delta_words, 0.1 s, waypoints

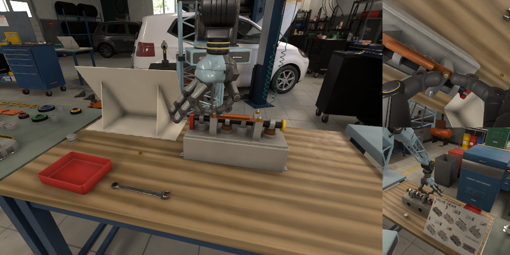R 70 233 530, 0 100 0, -96 0 -29, 13, tips 0 -19 157, 30 124 157, 0 17 160, -30 124 157. Base. Camera 394, 0 47 88, 100 0 0

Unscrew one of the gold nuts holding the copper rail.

R right 1 ccw 1 close 2t500499500i500500500m500499500r500500500 B501500500
